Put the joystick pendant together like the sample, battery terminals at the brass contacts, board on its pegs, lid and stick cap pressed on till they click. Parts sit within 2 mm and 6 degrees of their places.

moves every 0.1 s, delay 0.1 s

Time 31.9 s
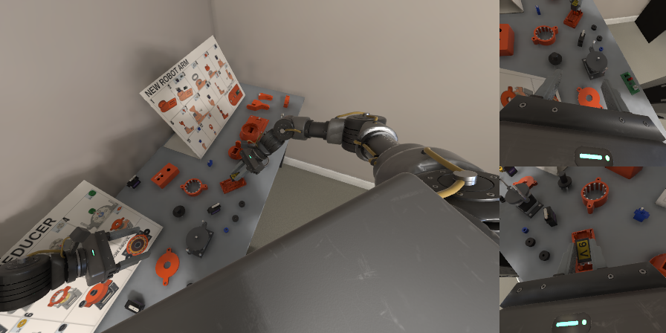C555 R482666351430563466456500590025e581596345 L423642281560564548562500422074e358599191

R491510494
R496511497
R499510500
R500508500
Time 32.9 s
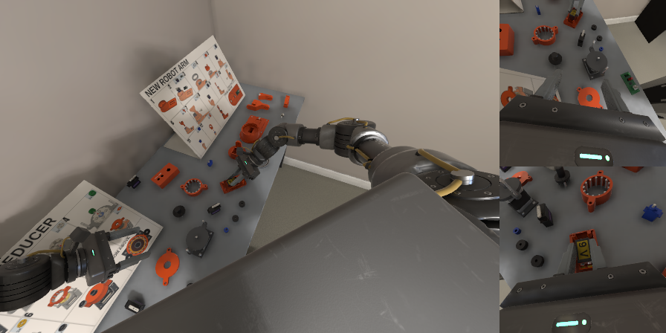C555 R479673349430563466456500590025e576600344 L423642281560564548562500422074e358599191

R502501501
R501502500
R501504500
R500504500
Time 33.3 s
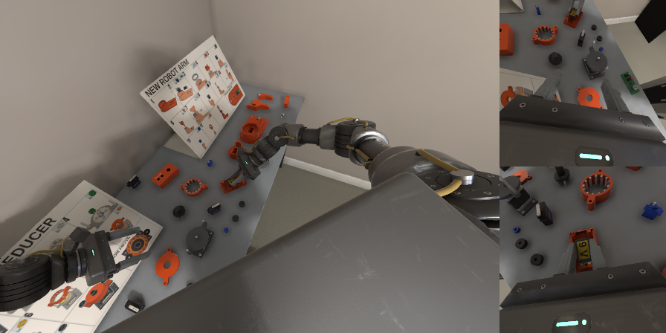C555 R479673349430563466456500590025e576600344 L423642281560564548562500422074e358599191

R500504500
R500503500
R500502500
hold
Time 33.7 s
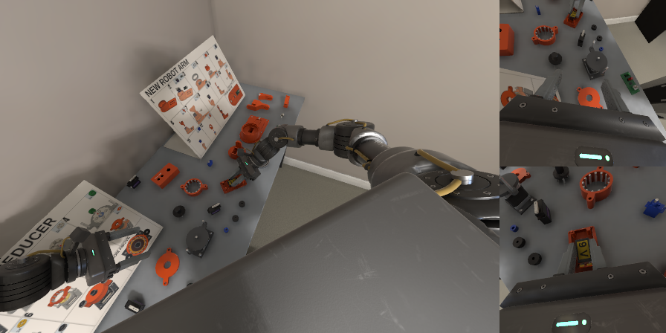C555 R479675349430563466456500590025e576601344 L423642281560564548562500422074e358599191

hold
R500502500500500500514
hold
hold
hold
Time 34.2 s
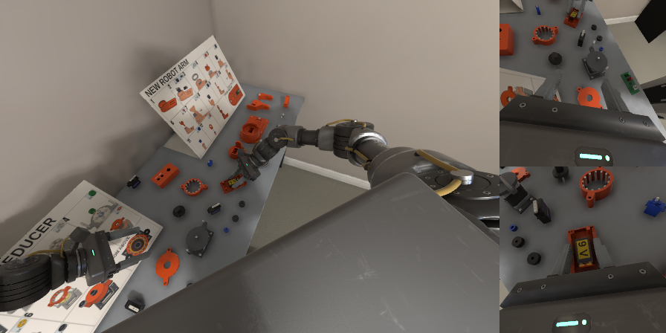C555 R479675349430563466456500590039e575601343 L423642281560564548562500422074e359599191

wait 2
R500489500
R500477498500499500500
R499471487500497500500
R498471474500494500500
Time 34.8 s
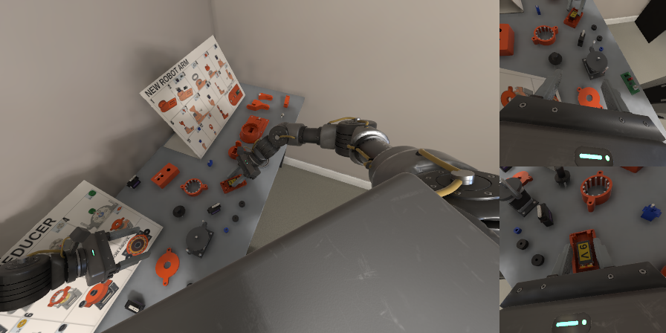C555 R479671349430563466456500590039e577599344 L423642281560564548562500422074e359599191

R497475463500491500500
R497478455500489499500
R497482450500488499500
R496484450500488500497
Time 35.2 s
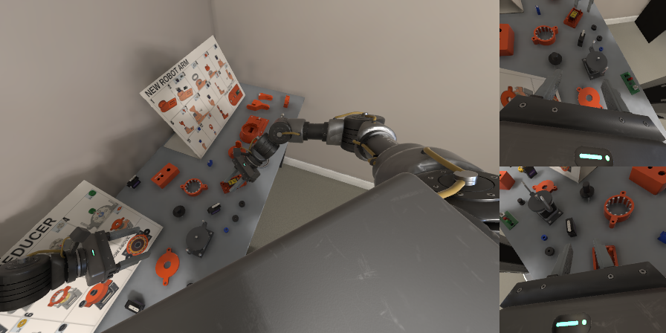C555 R478660334435564458446500584039e580596345 L423642281560564548562500422074e358599191

R496487449500488500500
R496489449500487500500
R497492449500487499500
R496495449500488499500
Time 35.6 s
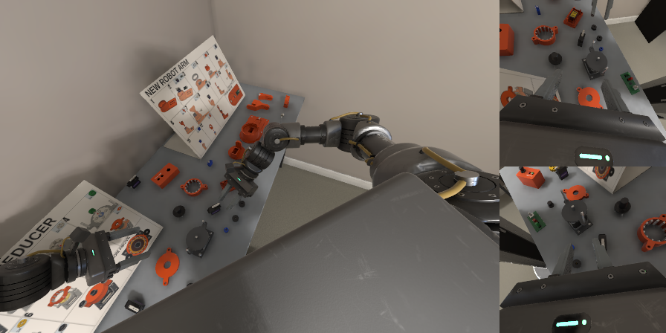C555 R476654312444564448431499573036e576597346 L423642281560564548562500422074e358599191

R497498448500488500500
R497500449500487500500
R497502451500488500500
R497504453500489500500
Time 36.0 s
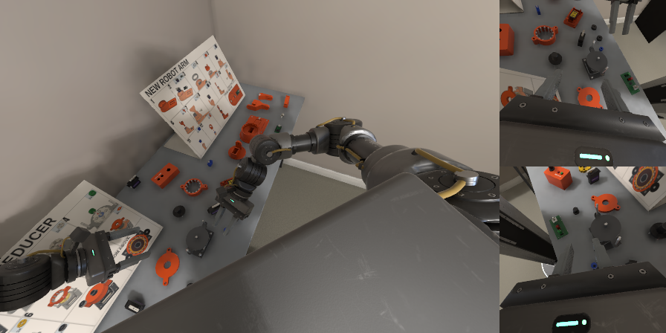C555 R475653290455565438419500559036e566601345 L423642281560564548562500422074e358599191

R498507455500489499500
R498508458500489499500
R497510460500490500500
R497512462500491500500
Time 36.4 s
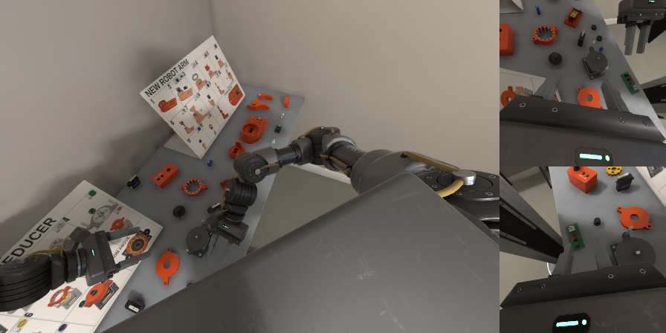C555 R474655270467565432410500544036e553607342 L423642281560564548562500422074e359599191

R499512467500492500500
R499510475501494500500
R499508482501496500500
R500506488500497500500
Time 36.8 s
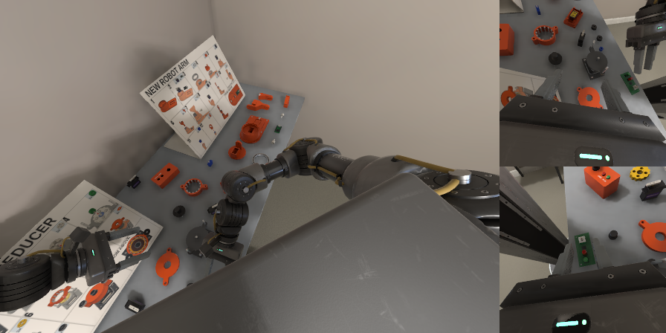C555 R473660256475565429406500533036e543613336 L423642281560564548562500422074e359599191

R500503493
R500501497500499500500
hold
R500500500
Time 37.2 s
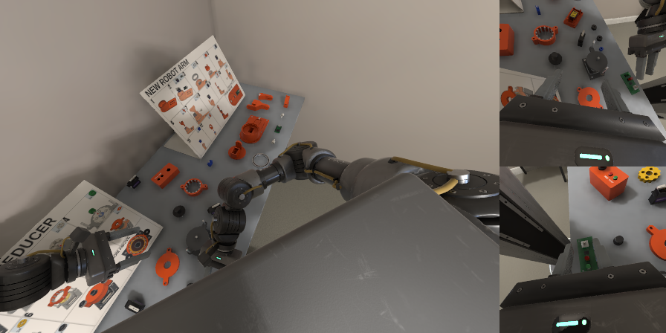C555 R473662252477566428405500530036e541614335 L423642281560564548562500422074e359599191

hold
hold
R498508494
R497517488
R496521486500501500500
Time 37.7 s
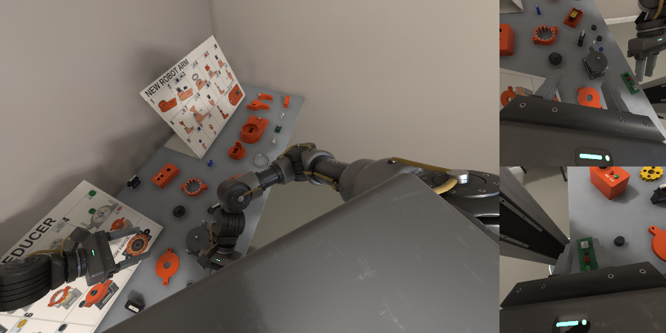C555 R472664250477566428405500530036e540615334 L423642281560564548562500422074e358599191

R496522486
R497519490
R499515494
R500513496
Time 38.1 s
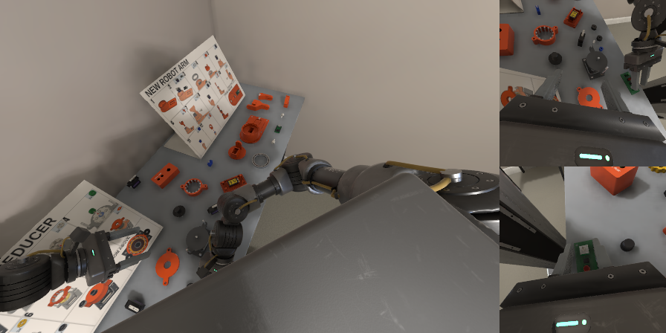C555 R471673246477566428405500531036e539621328 L423642281560564548562500422074e359599191

R499511497
R499507499
R500503500
hold
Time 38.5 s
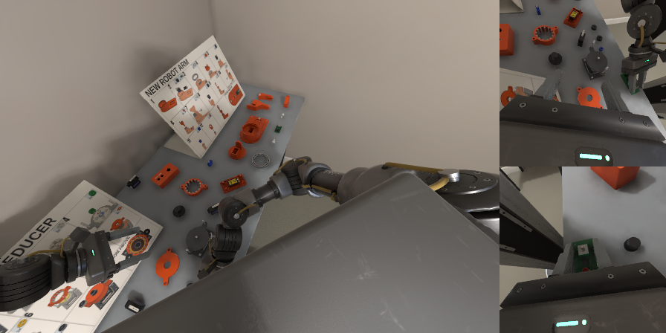C555 R470677245477566428405500531036e539623326 L423642281560564548562500422074e359599191

R501500500500500500464
hold
hold
hold
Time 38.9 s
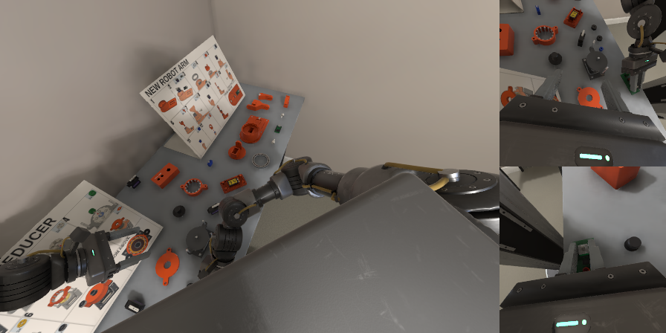C555 R471677244477566428405500531017e539623326 L423642281560564548562500422074e359599191

hold
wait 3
R500488501
R500476504500501500500
R501472518500504500500
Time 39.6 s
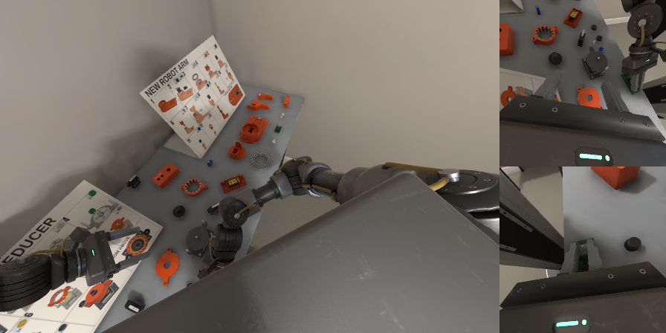C555 R471675245476566428405500531017e539622326 L423642281560564548562500422074e359599191

R503473533500507500500
R505476544500509500500
R505480549499510500500
R505483551499511500500
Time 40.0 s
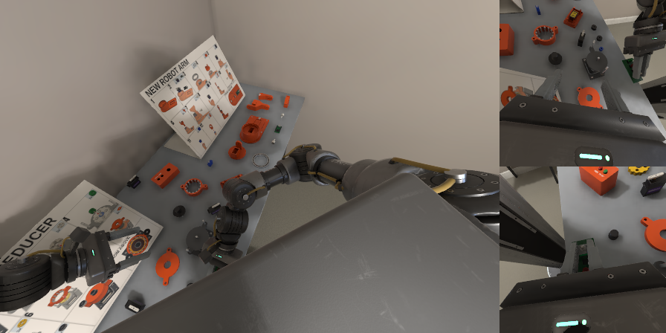C555 R472664257470566431408500540017e546615335 L423642281560564548562500422074e359599191

R505485552500512500500
R505488553500512500500
R505491554500512500500
R506494555500512500500
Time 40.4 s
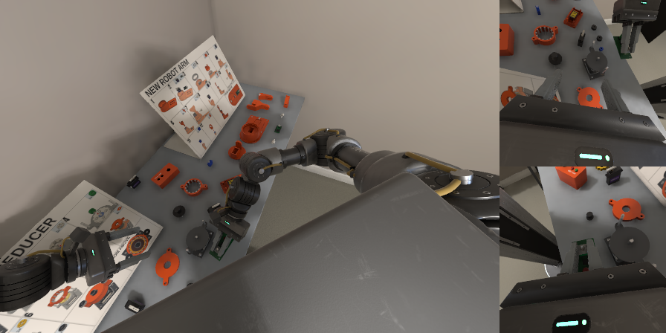C555 R474657280458566437417500555017e561606342 L423642281560564548562500422074e359599191

R506496554500512500500
R505499555500512500500
R505501554500512500500
R505504553500511500500
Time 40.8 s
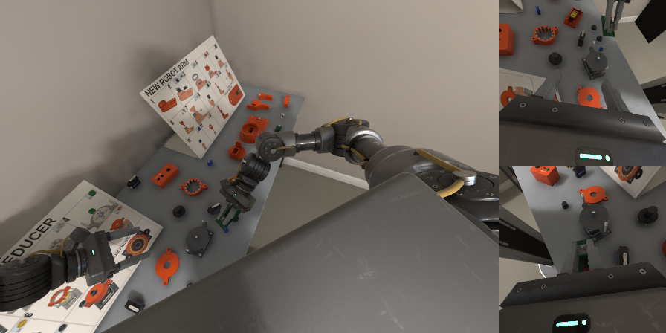C555 R476655303448566445428500569017e573600345 L423642281560564548562500422074e358599191

R506507549501511500500
R505509547501511500500
R505510545500510500500
R505512544500509500500
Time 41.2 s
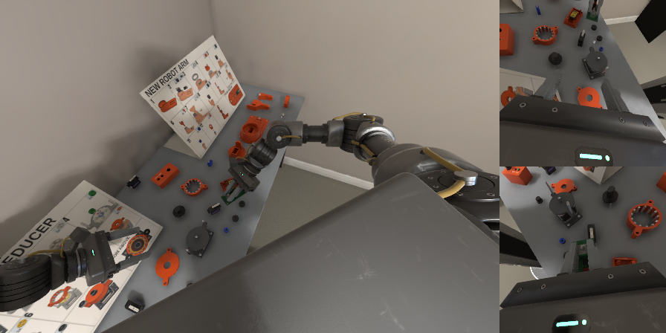C555 R478658325440566455440500580017e580597345 L423642281560564548562500422074e358599191

R505513542500509500500
R504513536501508500500
R503512528501507500500
R502509520500505500500
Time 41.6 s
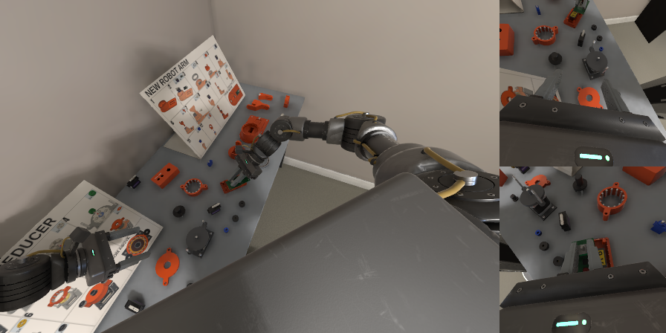C555 R481663343434566463451500587017e580596345 L423642281560564548562500422074e359599191

R501506513500503500500
R500503508
R500502504501501500500
hold
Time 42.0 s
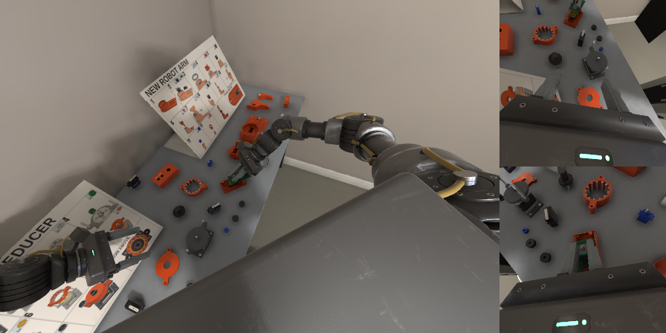C555 R481666350432566466455500590017e579597345 L423642281560564548562500422074e359599191

R501500500
hold
hold
hold
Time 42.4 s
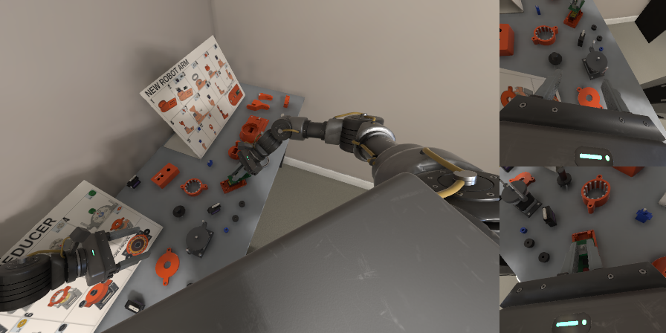C555 R481667350432566467456500590017e579597345 L423642281560564548562500422074e359599191

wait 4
R492501496499500500500
R485502493
R484503492
R487503493500501500500
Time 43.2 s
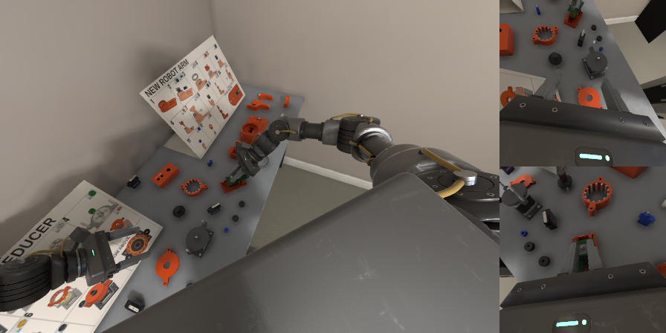C555 R478667349432565466456500590017e577598345 L423642281560564548562500422074e358599191

R492504496
R497505499
hold
hold
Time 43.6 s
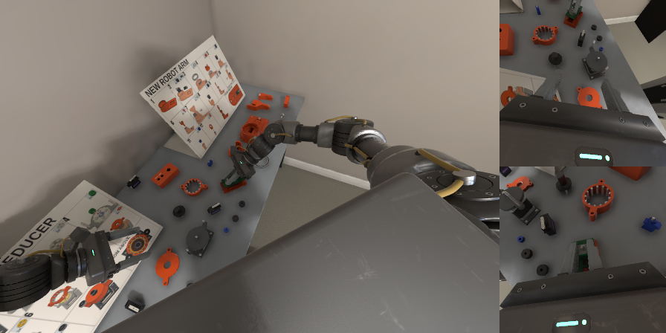C555 R474669347432566467457500590017e574600345 L423642281560564548562500422074e358599191

hold
hold
R500500499
R500501499
R500503500
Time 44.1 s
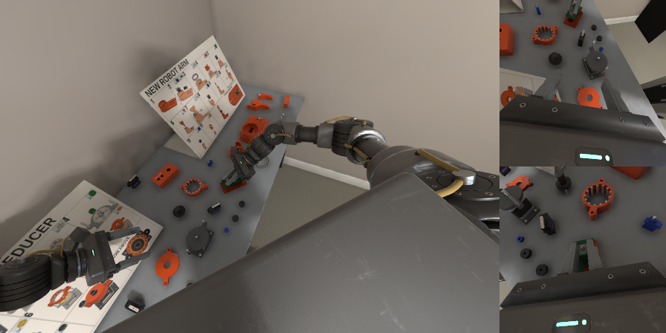C555 R474669347432565467457500590017e574600345 L423642281560564548562500422074e358599191

R500504500
R500504500
R500504500
R501504500
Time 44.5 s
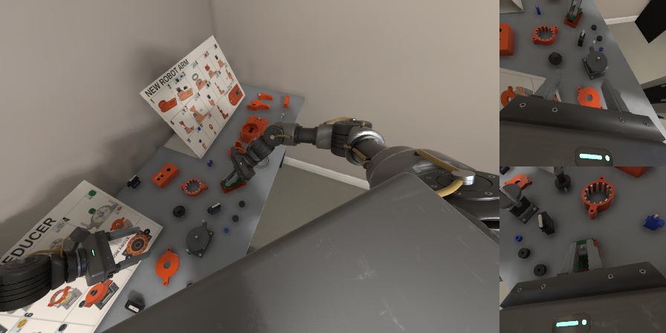C555 R474671347432565467457500590017e574601344 L423642281560564548562500422074e359599191

R501503500
hold
hold
R500501500500499501515
hold
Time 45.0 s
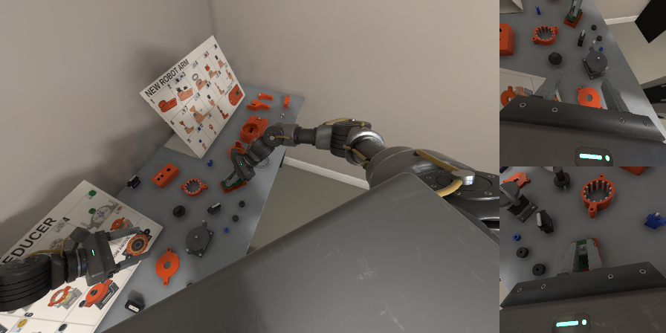C555 R474672347432566467457500590017e573601344 L423642281560564548562500422074e359599191

R500501500500500500500
hold
hold
hold
